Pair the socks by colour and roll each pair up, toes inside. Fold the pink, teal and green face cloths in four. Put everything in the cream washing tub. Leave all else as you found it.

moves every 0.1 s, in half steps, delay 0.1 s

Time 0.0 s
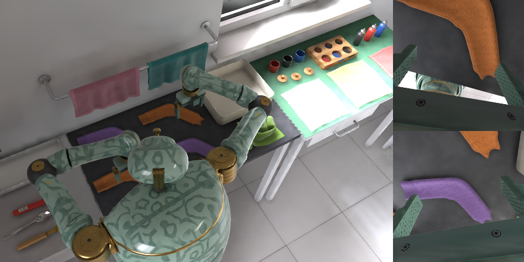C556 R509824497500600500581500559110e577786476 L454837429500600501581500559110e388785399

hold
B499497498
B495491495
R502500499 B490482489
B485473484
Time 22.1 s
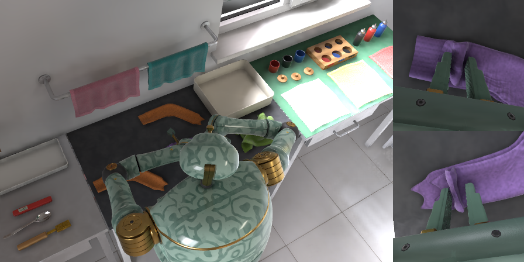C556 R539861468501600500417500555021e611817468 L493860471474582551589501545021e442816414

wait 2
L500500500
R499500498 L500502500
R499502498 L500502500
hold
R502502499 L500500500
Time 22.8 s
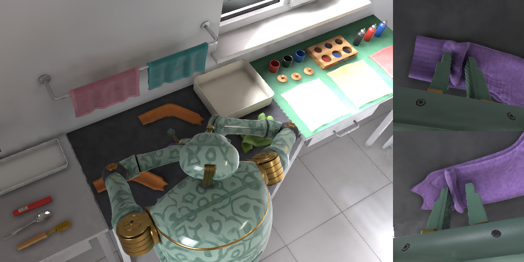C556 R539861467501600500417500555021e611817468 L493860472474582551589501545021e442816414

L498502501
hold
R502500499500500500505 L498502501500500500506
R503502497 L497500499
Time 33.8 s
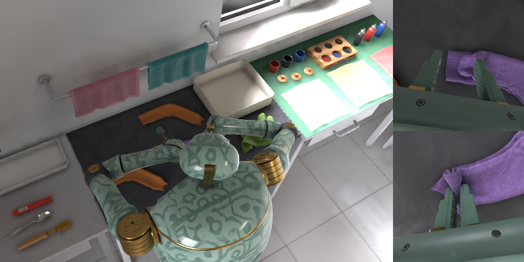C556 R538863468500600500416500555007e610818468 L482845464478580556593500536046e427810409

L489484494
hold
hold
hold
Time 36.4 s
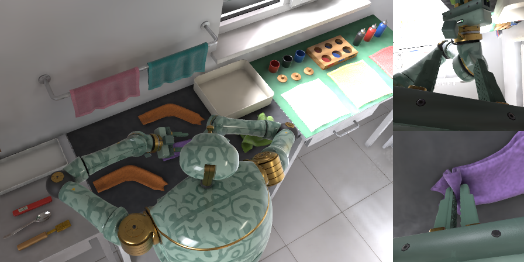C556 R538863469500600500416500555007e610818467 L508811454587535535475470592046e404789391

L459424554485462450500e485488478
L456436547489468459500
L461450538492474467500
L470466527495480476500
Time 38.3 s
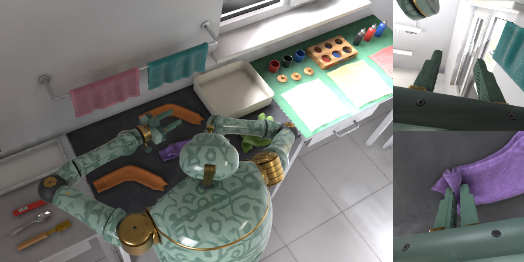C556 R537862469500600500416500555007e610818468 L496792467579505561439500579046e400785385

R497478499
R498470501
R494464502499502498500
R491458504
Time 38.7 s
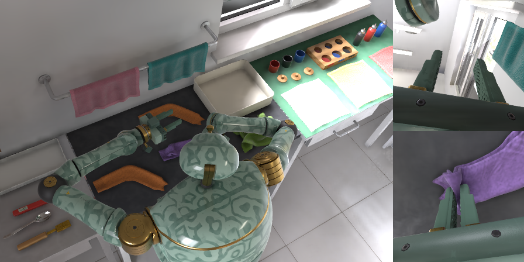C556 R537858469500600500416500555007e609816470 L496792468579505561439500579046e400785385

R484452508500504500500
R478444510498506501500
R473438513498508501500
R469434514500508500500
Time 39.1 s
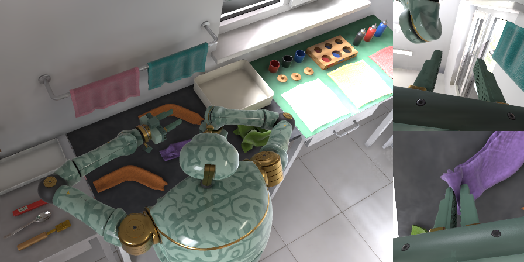C556 R534848470500600500418501558007e605809475 L496793468579505561439500579046e400785385

R468432517500508500500
R468430517500510500500
R470430516500510500500e463454521
R469428514501510502500
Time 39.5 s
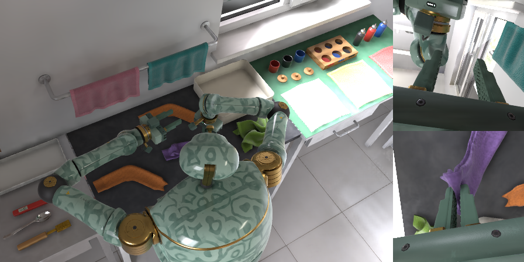C556 R527834474501600499422501563007e597798481 L496793468579505561439500579046e400785385

R472430511500510500500
R476426509500510500500e478424510
R478424509500510500500e479422506
R479422506501512502500e483420500
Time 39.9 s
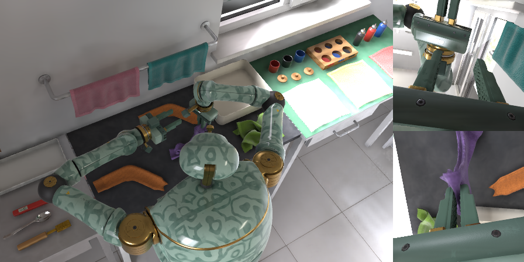C556 R521819477501600500427501568007e591786484 L496793468579505561439500579046e400785385

R481426505500512500500e486426497
R482424505500512500500
R481424505500512500500
R478428504501510502500e482432487
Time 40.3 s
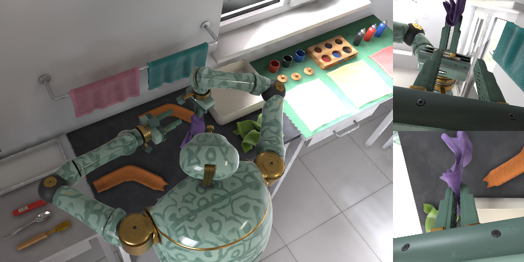C556 R517803478501600500433501574007e587770483 L496793468579505561439500579046e400785385

R477438502500510500500
R478450500500508500500
R480464497
R483478496500502500500
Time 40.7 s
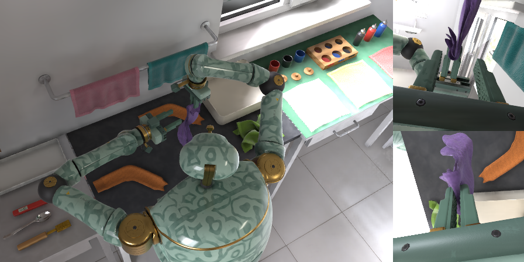C556 R513790479501600500439501579007e582757481 L496793467579505561439500579046e400785385

R488490496500502500500
hold
R497500499
hold
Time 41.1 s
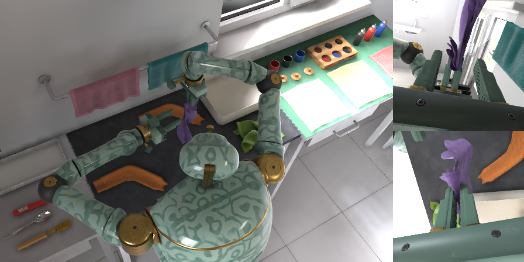C556 R510787478501600500440501580007e579755480 L496793468579505561439500579046e400785385

hold
hold
R502498499
hold
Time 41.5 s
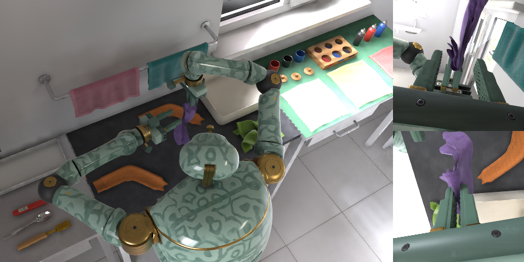C556 R510787478501600500440501580007e579755480 L496793468579505561439500579046e400785385

hold
hold
hold
hold
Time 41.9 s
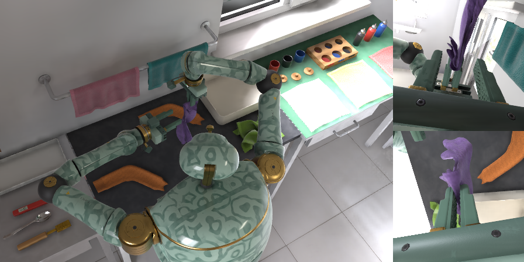C556 R510787479501600500440501580007e579755480 L496793468579505561439500579046e400785385

hold
hold
hold
hold
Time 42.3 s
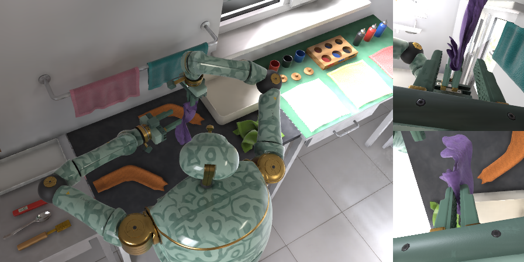C556 R510787479501600500440501580007e579755480 L496793468579505561439500579046e400785385

hold
hold
hold
hold
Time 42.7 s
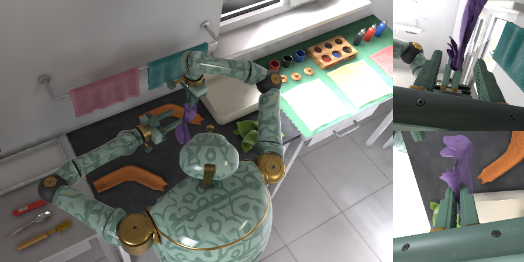C556 R510787479501600500440501580007e579755480 L496793468579505561439500579046e400785385

hold
hold
hold
R496500495
R489500489
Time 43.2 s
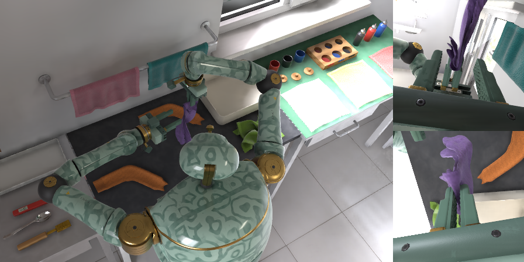C556 R510787479501600500440501580007e579755480 L496793468579505561439500579046e400785385

R481500484
R477500479501500502500
R474500478
R474500478
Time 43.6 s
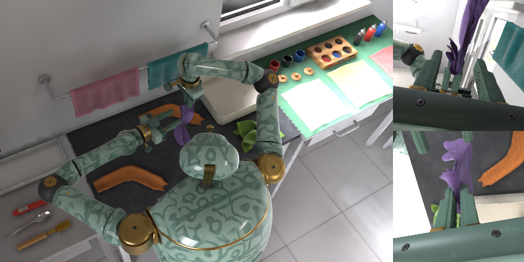C556 R506787476500600500439500580007e576754480 L496793468579505561439500579046e400785385

R475502480
R477502479
R478500481
R480498482
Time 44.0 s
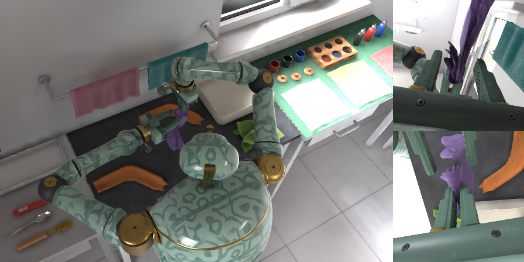C556 R501788471500600500440500580007e571754479 L496793468579505561439500579046e400785385

R480500482
R481500484
R481500484
R481500484
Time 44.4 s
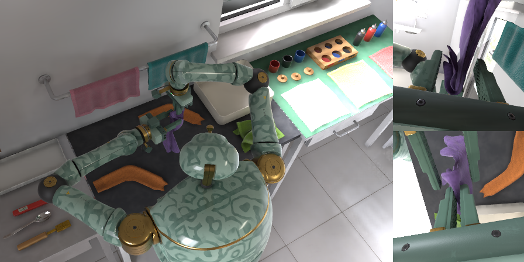C556 R497788468500600500440500580007e566753479 L496793468579505561439500579046e400785385

R484500487
R490498491
R495498493
R499498496
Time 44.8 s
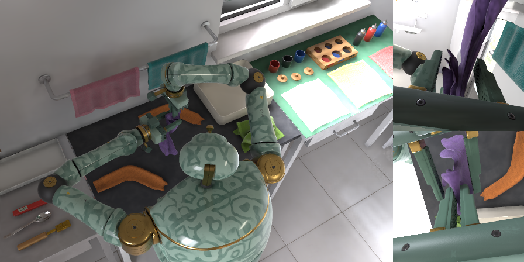C556 R493788466500600500440500580007e563752478 L496793468579505561439500579046e400785385

hold
hold
hold
hold
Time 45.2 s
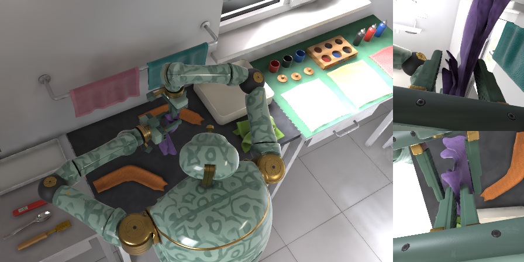C556 R493788465500600500440500580007e563752478 L496793468579505561439500579046e400785385

hold
hold
hold
hold
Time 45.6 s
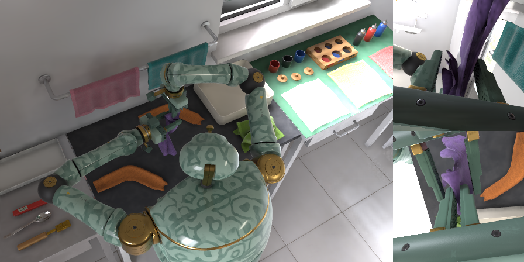C556 R493788465500600500440500580007e563752478 L496793468579505561439500579046e400785385

hold
L499498498500500500490
hold
hold
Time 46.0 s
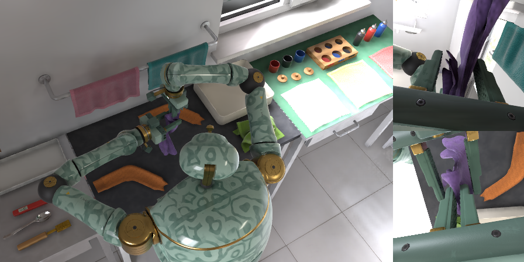C556 R493788465500600500440500580007e563752478 L496793468579505561439500579035e400785385

L502500499500500500490
hold
hold
hold
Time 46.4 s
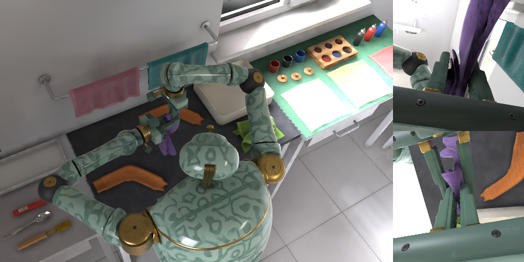C556 R493788465500600500440500580007e563752478 L496793468579505561439501579026e400785385

hold
hold
hold
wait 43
L500498500501500502490
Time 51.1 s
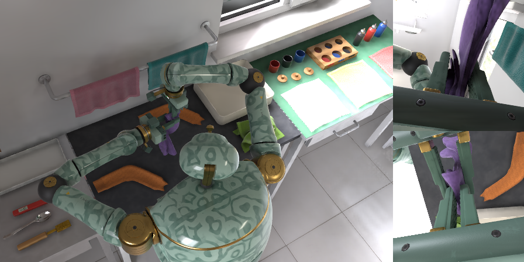C556 R493788465500600500440500580007e563752478 L496793468579505561439501579026e400785385

hold
hold
L501500497500500500497
hold
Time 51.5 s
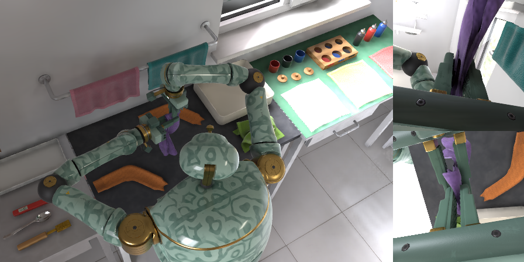C556 R493788465500600500440500580007e563752478 L496792468579506561439500579013e400785385

hold
L502498499500500500495
hold
hold
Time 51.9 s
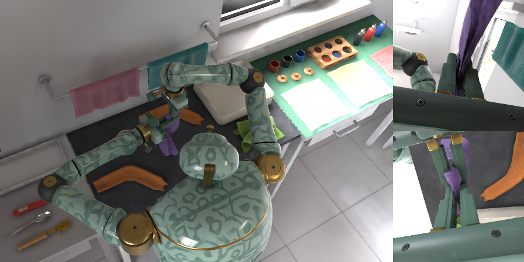C556 R493788465500600500440500580007e563752478 L496793468579506561439500579009e400784385

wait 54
R500500500501500502497
R500500500501500502507
R500498500503500503500
R500496500505500502509
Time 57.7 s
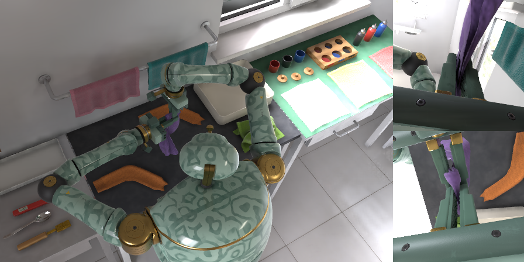C556 R493788465499600500440500580013e563752478 L496793468579506561439500579009e400784385

R502492499505500507500
R504486500504500511508
R511478502504498516500e525514510
R516468502504498522511e537518512
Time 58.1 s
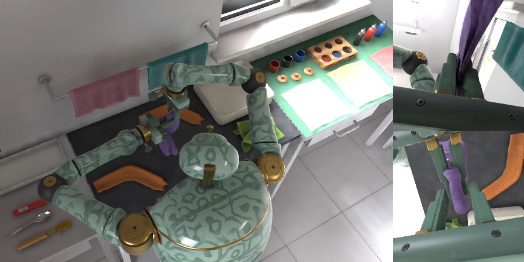C556 R493787465495600503440494579030e565752478 L496792468579506561439500579009e400784385

R521466505502498527500e554518512
R526468507501496530515e560522511
R536474510499494530500
R542480510497494531516
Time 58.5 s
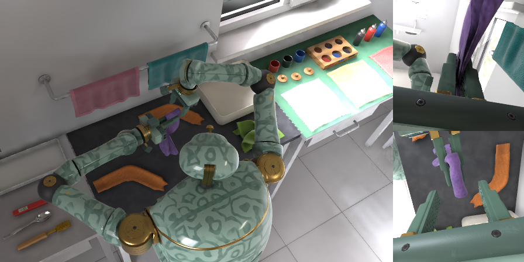C556 R497780467476597505440482578056e575756481 L496792468579506561439500579009e400784385

R547482512497494531500
R547482512496494529508
R541486508497494525500
R530490506498494518500
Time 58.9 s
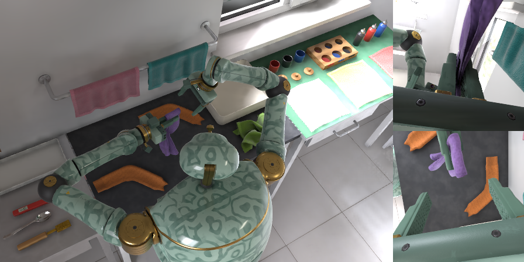C556 R506776469455589501442470576080e592766482 L496793468579506561439500579009e400784385

R514494503499496509500
hold
R499498498500500500500 L499500498
hold
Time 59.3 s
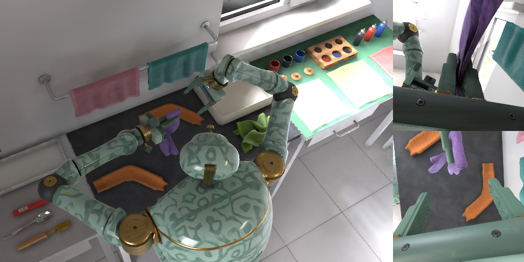C556 R510775470447585499443466574080e598770481 L496792468579506561439500579009e400784385

hold
hold
hold
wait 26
L500498500529502521500
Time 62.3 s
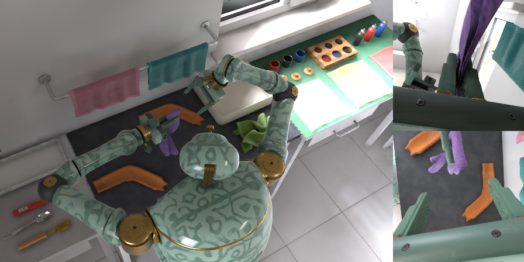C556 R510775470448585499443466575080e598770481 L496793467579506561439500579009e400785385

L500498500560504544500
L501498497572504554500
L501498497573504556500
L501498497573506556500
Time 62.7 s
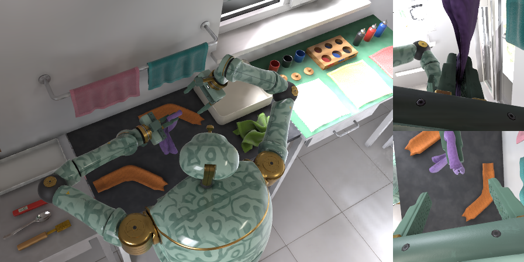C556 R510775470448585499443466575080e598770481 L496793467579505561448452571009e400785385

L501500497570506555500e500508500
L499500498570504555500e498510501
L502498499572504554500
L502498499573504556500
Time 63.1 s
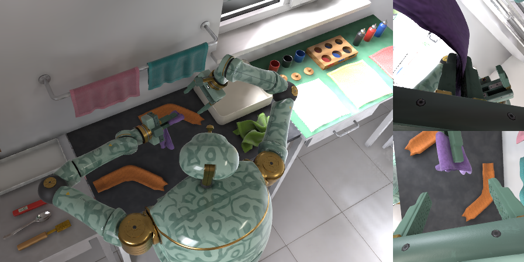C556 R510775470448585499443466575080e598770481 L496792468579505561479409535008e400786385

L501500497573506556500
R502500499 L501498497570506555500
L501498497572504554500
L502500499572504554500
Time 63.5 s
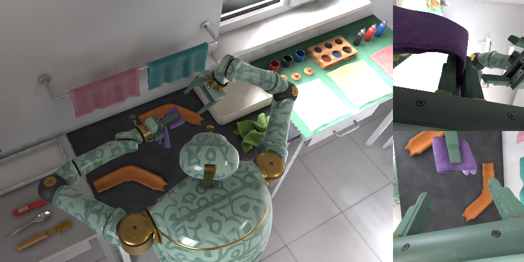C556 R510775470447585499443466575080e598770481 L496792467579505561519403483008e400785385

L500500500570504555500
L501498497570504555500
L501500497573506556500
L499500498572506554500
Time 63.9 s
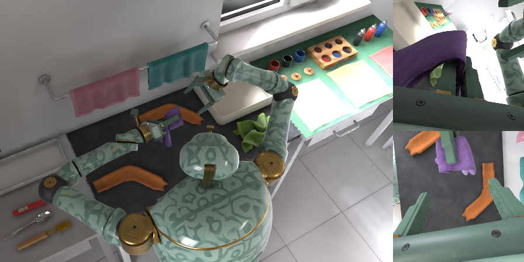C556 R510775470447585499443466575080e598770481 L496792467579505561551439439008e400786385

L500500500570504555500
L502500499570504555500
L501498497567504552500
L501498497543504533500
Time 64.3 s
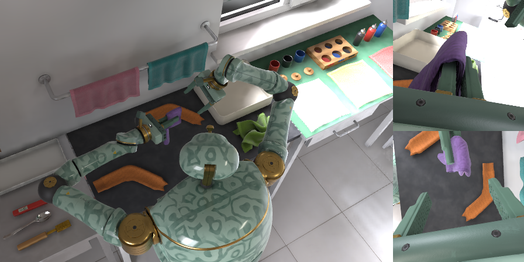C556 R510775470447585499443466575080e598770481 L496793468579505561561500421008e400786385

L499500498518502513500
L500500500503500501500
hold
hold
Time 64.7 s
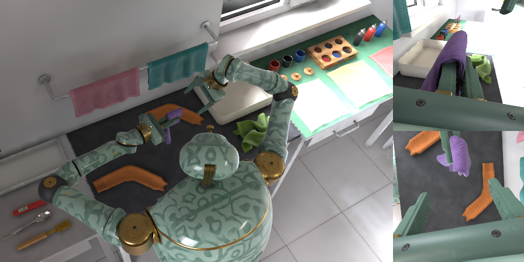C556 R510775470448585499443466575080e598770481 L496793468579505561559516421008e400786385

hold
hold
hold
hold
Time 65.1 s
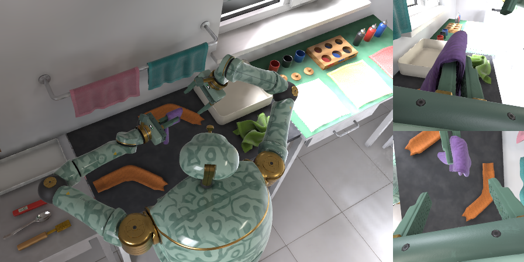C556 R510775470448585499443466575080e598770481 L496793468579505561560516421008e400786385

hold
hold
hold
hold
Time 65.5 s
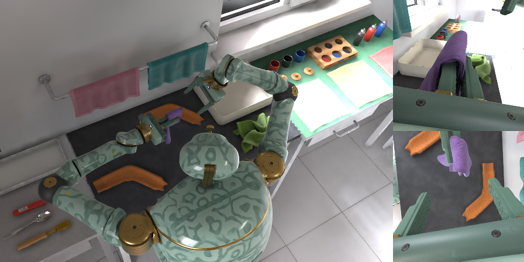C556 R510775470448585499443466575080e598770481 L496793468579505561560516421008e400786385

hold
hold
hold
hold
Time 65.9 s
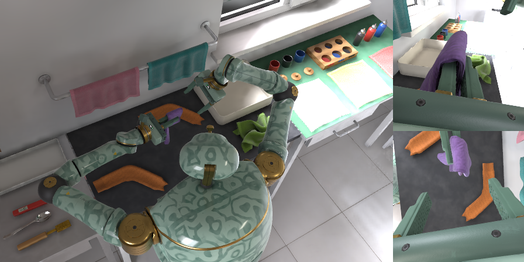C556 R510775470448585499443466575080e598770481 L496793468579505561560516421008e400786385

hold
hold
hold
hold
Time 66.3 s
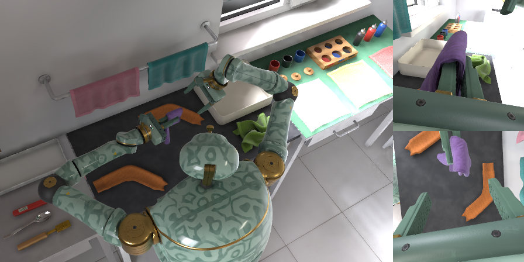C556 R510775470447585499443466575080e598770481 L496793468579505561560516421008e400786385

hold
L501498497525502520500
L501498497551504538500
L502500499563504547500
L500500500563504547500
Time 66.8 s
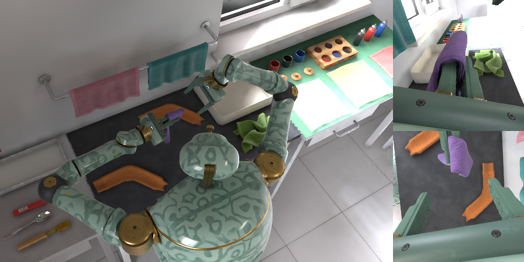C556 R510775470447585499443466575080e598770481 L496793467579505561553543427008e400785385

L500498500564504549500
L499498498564504549500
L501500497561504547500
L501500497561504547500
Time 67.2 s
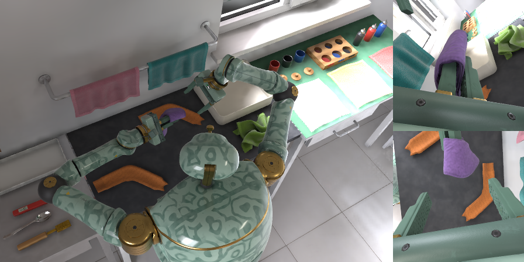C556 R510775470447585499443466575080e598770481 L496792468579505561528585456008e400785385

L502500499564504549500
L500500500564506549500
L500500500563506547500
L499498498561504547500
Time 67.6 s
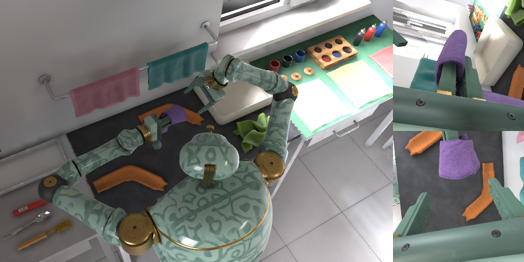C556 R510775470447585499443466575080e598770481 L496793468579505561494600499008e400785385

L499500498563504547500
L502498499557504542500
L500500500536502527500
hold
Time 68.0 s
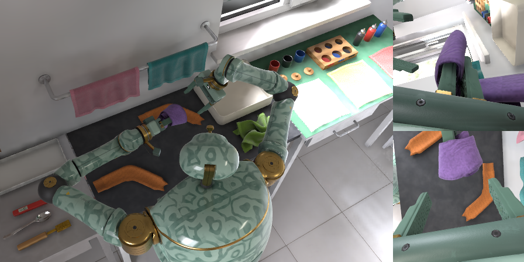C556 R510775470448585499443466575080e598770481 L496792468579505561464585539008e400785385

hold
hold
hold
hold
